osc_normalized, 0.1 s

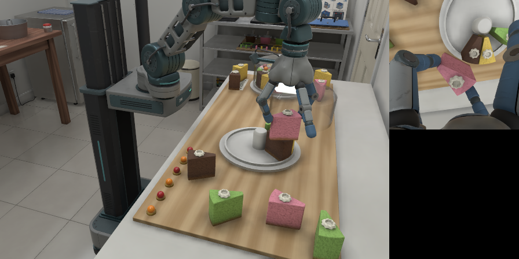R 591 -334 188, 1 -1 -100, 83 55 0, 70, tips 0 -45 157, 115 0 145, 0 44 157, -119 0 143. Base. Camera 619 -1132 574, -28 82 -49, 95 33 0

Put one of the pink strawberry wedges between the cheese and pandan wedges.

[0.001, 0.162, -0.003, 0.002, -0.005, -0.023, 0.31, 0.000, 0.000, 0.000, 0.000, 0.000, 0.000, 0.000, 0.000, 0.000, 0.000, 0.000, 0.000, 0.000, 0.000, 0.000]
